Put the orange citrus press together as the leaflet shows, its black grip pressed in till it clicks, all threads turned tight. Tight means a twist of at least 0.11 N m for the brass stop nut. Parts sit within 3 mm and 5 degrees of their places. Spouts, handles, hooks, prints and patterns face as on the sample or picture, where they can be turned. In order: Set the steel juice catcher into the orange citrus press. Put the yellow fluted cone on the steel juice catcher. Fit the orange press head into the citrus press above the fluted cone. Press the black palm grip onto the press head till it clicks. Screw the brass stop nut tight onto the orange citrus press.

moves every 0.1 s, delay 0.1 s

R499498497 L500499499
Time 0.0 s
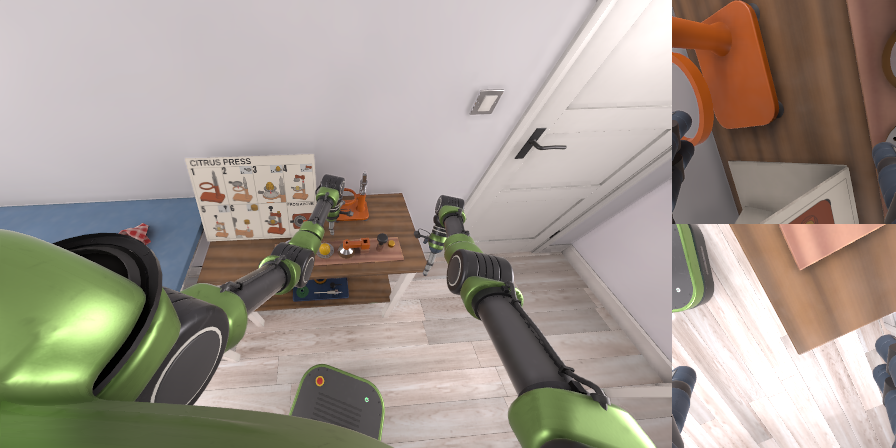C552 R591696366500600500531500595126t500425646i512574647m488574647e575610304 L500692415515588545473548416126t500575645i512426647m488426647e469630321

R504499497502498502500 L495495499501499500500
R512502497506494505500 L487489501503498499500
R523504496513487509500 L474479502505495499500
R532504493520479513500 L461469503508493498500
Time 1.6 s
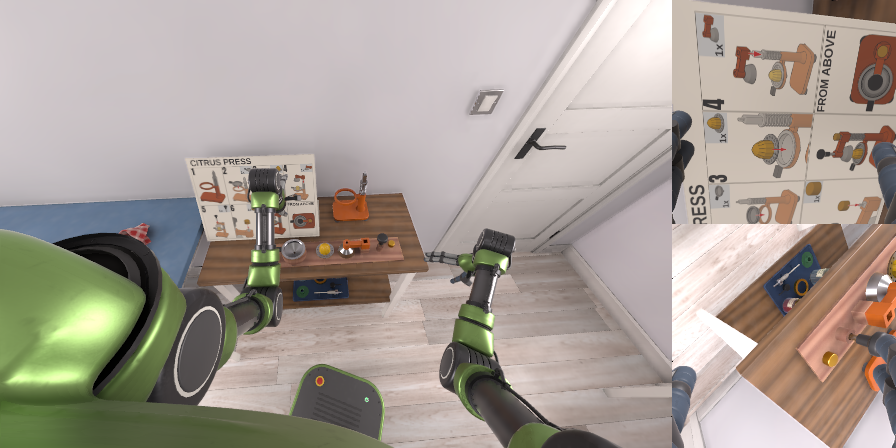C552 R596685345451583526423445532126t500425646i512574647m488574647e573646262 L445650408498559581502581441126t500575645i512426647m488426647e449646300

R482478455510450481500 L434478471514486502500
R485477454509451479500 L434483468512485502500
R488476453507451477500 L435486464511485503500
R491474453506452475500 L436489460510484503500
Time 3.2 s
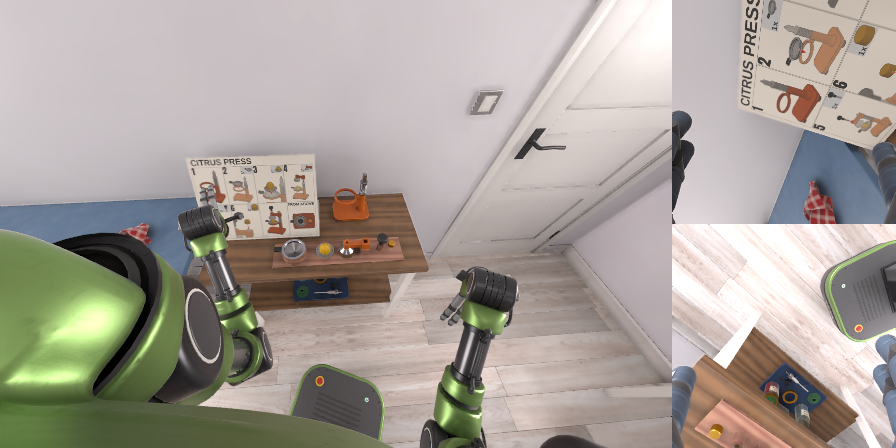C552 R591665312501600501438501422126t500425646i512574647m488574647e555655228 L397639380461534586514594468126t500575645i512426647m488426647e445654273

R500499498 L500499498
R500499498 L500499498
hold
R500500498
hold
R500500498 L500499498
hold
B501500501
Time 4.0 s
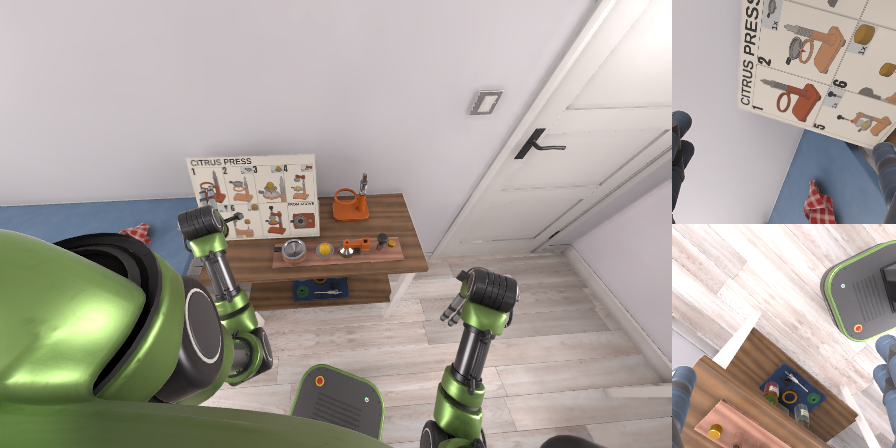C552 R591665311501600501438501422126t500425646i512574647m488574647e555655228 L397639379462534586514594468126t500575645i512426647m488426647e445654273

B507498508
L501499499 B517496520
B530494535
L503500503500500500500 B541493547
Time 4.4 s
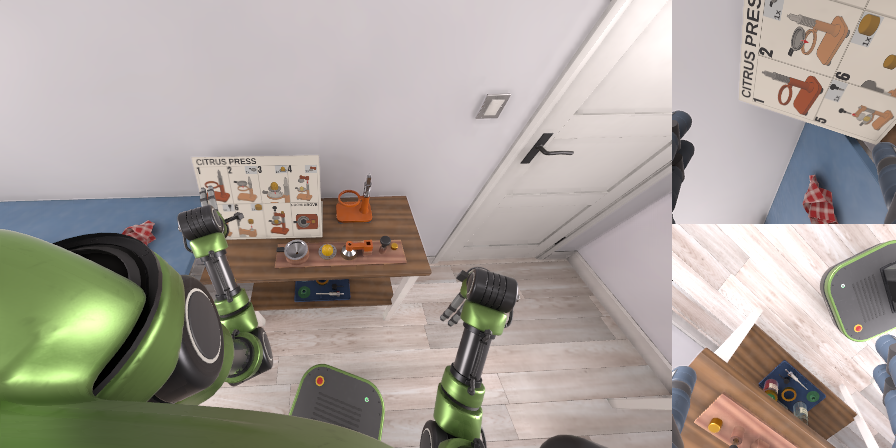C552 R591664312501600501438502422126t500425646i512574647m488574647e555655228 L398639380462534586514594469126t500575645i512426647m488426647e446654275

B549491556
B554490562
B557490566
B557490566
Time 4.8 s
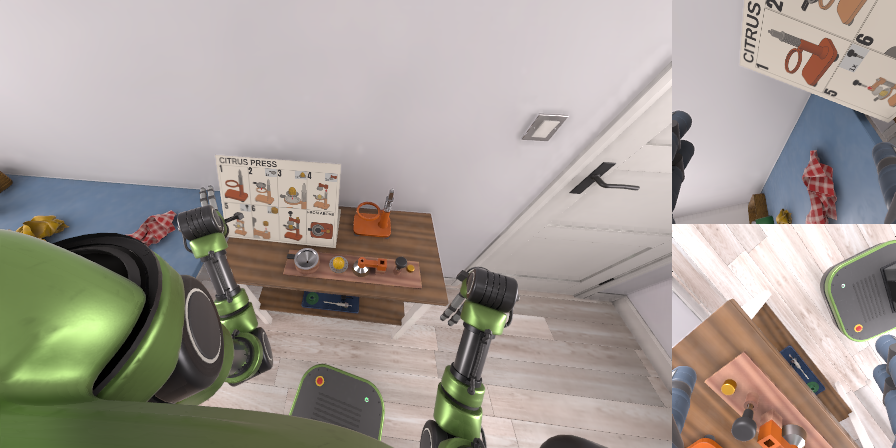C552 R590665311500600501438501422126t500425646i512574647m488574647e553655224 L397639379461534586514594469126t500575645i512426647m488426647e444654272

B553491562
B546492554
B538493544
B528495533
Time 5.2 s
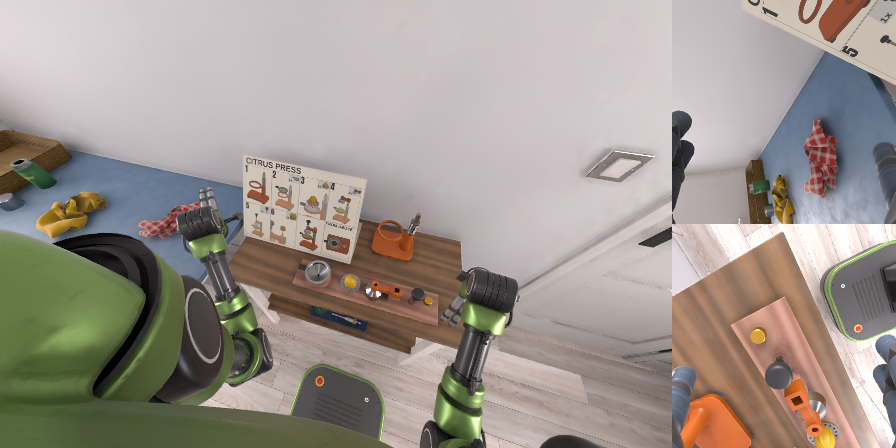C552 R590665311500600500438501422126t500425646i512574647m488574647e553655224 L397639378462534586514594468126t500575645i512426647m488426647e444654271

B516497519
hold
hold
hold
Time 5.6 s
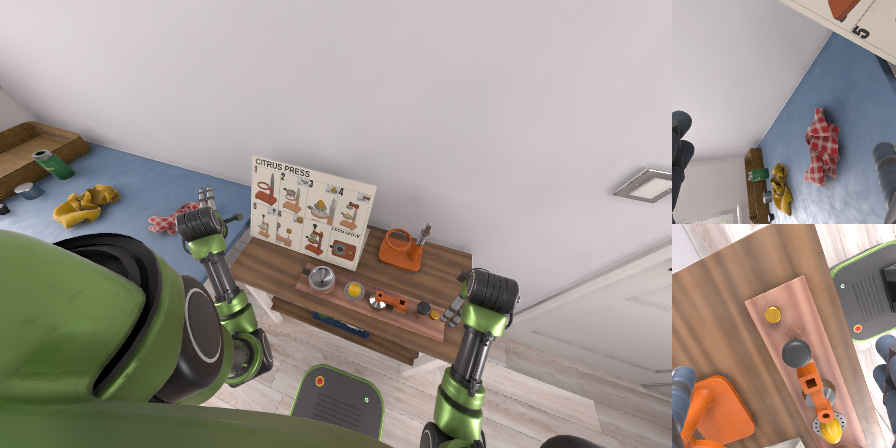C552 R590665310501600500438501422126t500425646i512574647m488574647e554654226 L397639378462534586514594469126t500575645i512426647m488426647e445654271

hold
hold
hold
hold
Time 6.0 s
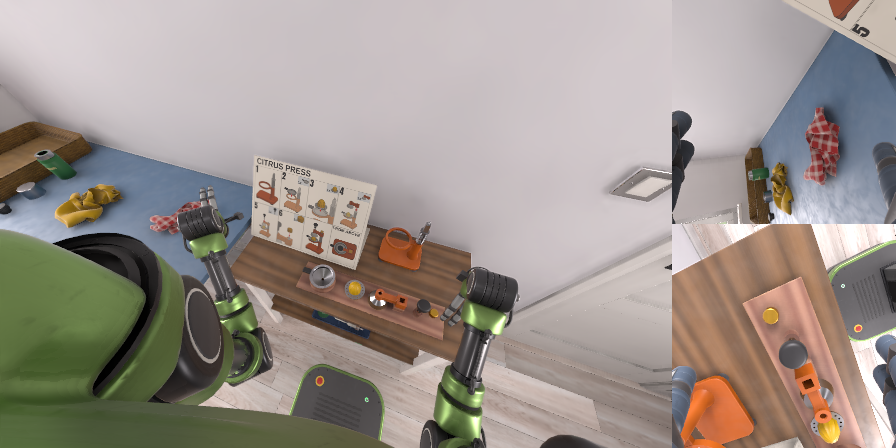C552 R591665312501600501438501422126t500425646i512574647m488574647e555655228 L397639380462534586514594469126t500575645i512426647m488426647e445654274

hold
hold
hold
hold
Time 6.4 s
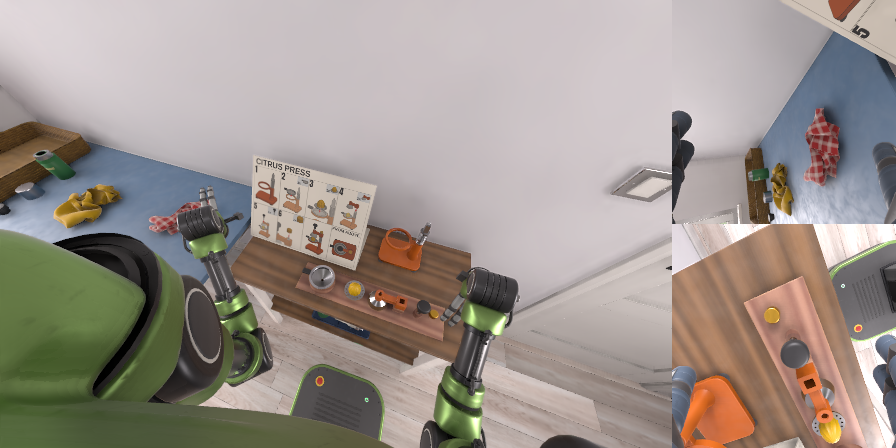C552 R590665311501600501438501422126t500425646i512574647m488574647e555655227 L397639379462534586514594469126t500575645i512426647m488426647e445654273

hold
hold
R492502502500499500500t500507500i500493500m500493500
R482504505t500512500i500488500m500488500
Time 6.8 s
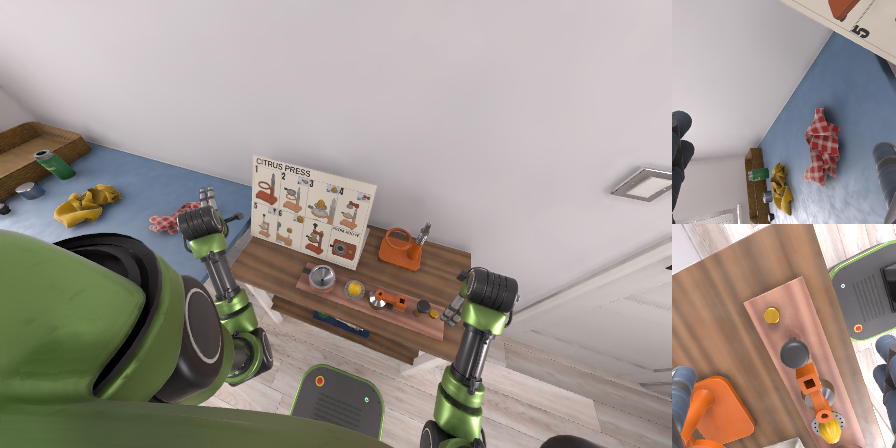C552 R590665311501600501438501422126t500426646i512572647m488572647e555655228 L397639379462534586514594469126t500575645i512426647m488426647e445654273

R466508511500497500500t500511500i500489500m500489500
R453511516500496500500t500511499i500490499m500490499
R443513521500495500500t500511500i500489500m500489500
R437515524500495500500t500511500i500489500m500489500
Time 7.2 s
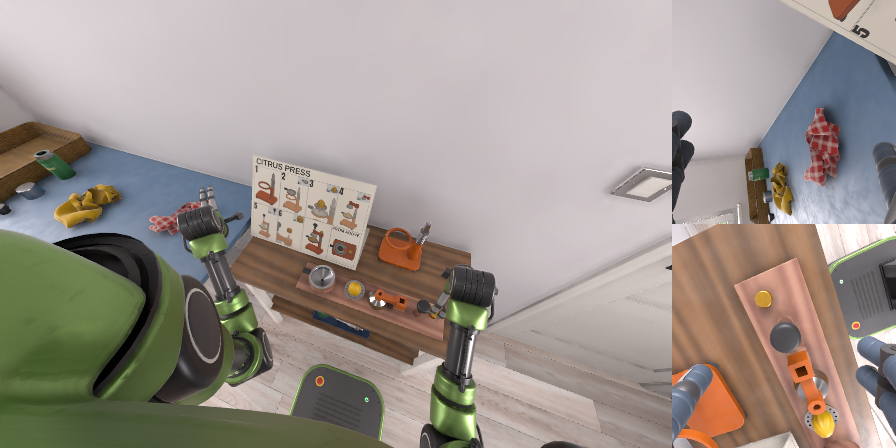C552 R580667315501600500440501420103t500439646i512559647m488559647e555655227 L397639379462534586514594469126t500575645i512426647m488426647e445654273

R435515525500495501500t500512500i500488500m500488500
R434516524500495501500t500511500i500489500m500489500
R434516524500495501500t500511500i500489500m500489500
R433516524501495501500t500512500i500488500m500488500
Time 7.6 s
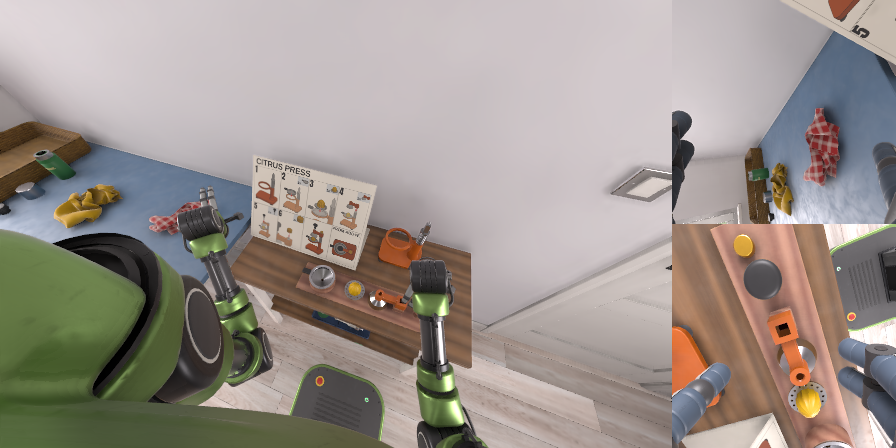C552 R560672323501600500444501417076t500453646i512546647m488546647e555655230 L397639379462534586514594469126t500575645i512426647m488426647e445654273

R433516524501495501500t500512500i500488500m500488500
R433516524501495501500t500512500i500488500m500488500
R434515524500495501500t500512500i500488500m500488500
R434515524500494501500t500505499i500497499m500497499
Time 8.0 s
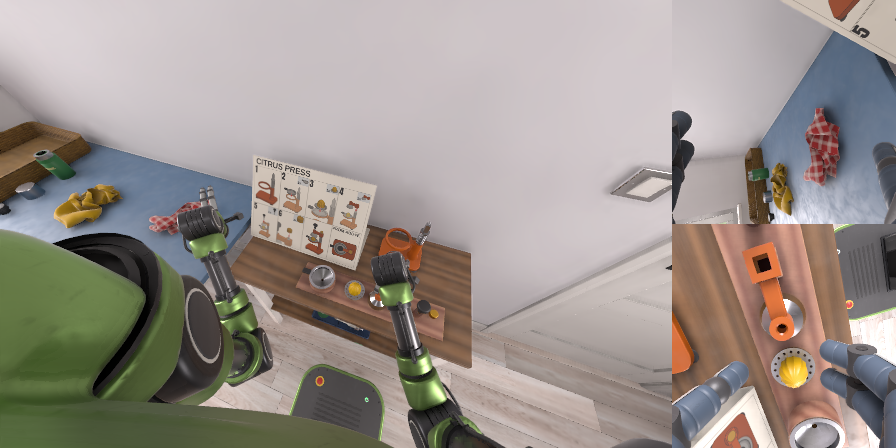C552 R538678331501600500449501414049t500467646i512533647m488533647e552654238 L397639379461534586514594469126t500575645i512426647m488426647e445654273

R434515524500494501500t500515496i500488497m500488497
R434516524500494501500t500503499i500498499m500498499
R434516524500495501500t500513496i500490498m500490498
R434516524500495501500t500497502i500501502m500501502
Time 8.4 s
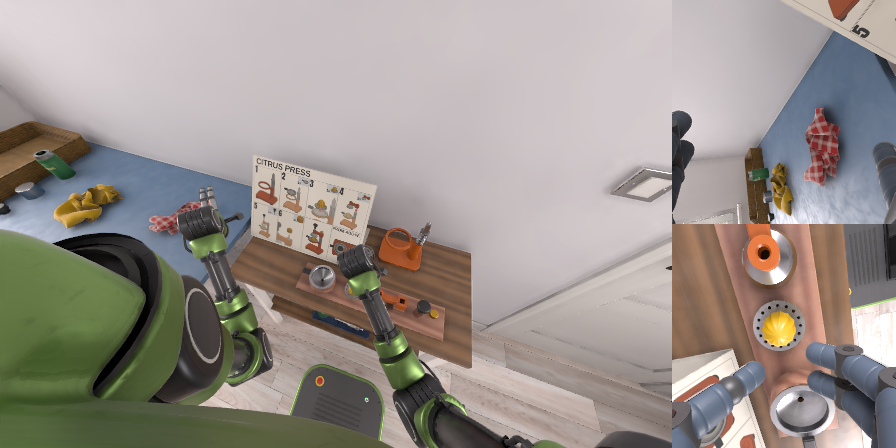C552 R517683340501600500455500411030t500477644i512524645m488524645e546652248 L397639379462534586514594469126t500575645i512426647m488426647e445654273

R434515524501495500500t500504500i500497500m500497500
R435515524501495500500t500494503i500503502m500503502
R434515524501495501500
R435516524500495501500t500495501i500502501m500502501
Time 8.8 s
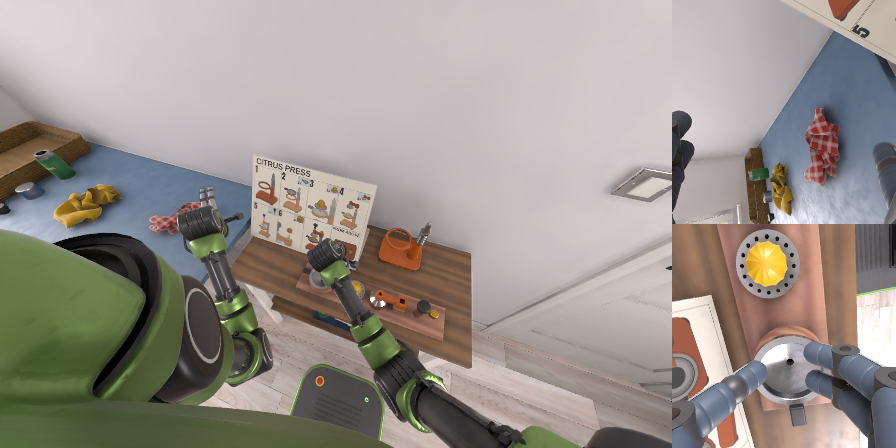C552 R494689349501600500460500408030t500477645i512524647m488524647e533646261 L398639379461534586514594469126t500575645i512426647m488426647e445654273

R439519522500495501500i500501500m500501500
R445523520500496501500
R458525514
R472524509501498501500
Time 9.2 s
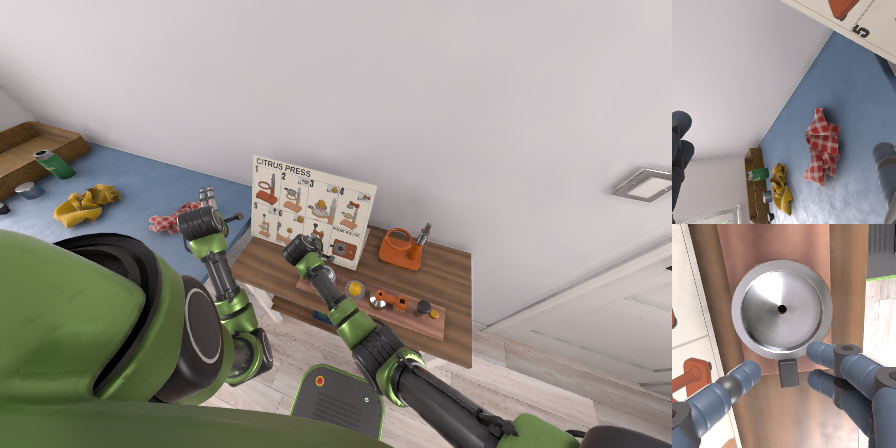C552 R475696356500600499464499407033t500474645i512525647m488525647e522637271 L398639379462534586514594469126t500575645i512426647m488426647e446654273

R486517504
hold
hold
hold
